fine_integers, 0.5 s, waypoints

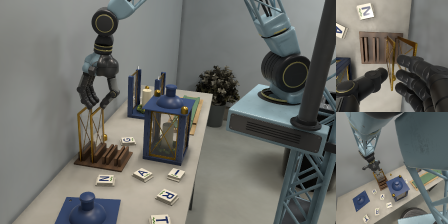R 597 376 228, 10 3 -99, 94 31 10, 14, tips 0 -20 176, 30 17 178, 0 18 178, -30 18 179. Camera -131 1209 651, 44 -81 -38, -87 -50 7
59705,37588,22752,18031,24917,1282,1388,0,-1965,17608,3034,1702,17813,0,1753,17780,-3034,1794,17852

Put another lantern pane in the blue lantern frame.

59789,37564,20464,18032,24919,1278,1376,0,-2042,17620,3034,1762,17757,0,1740,17785,-3034,1871,17862
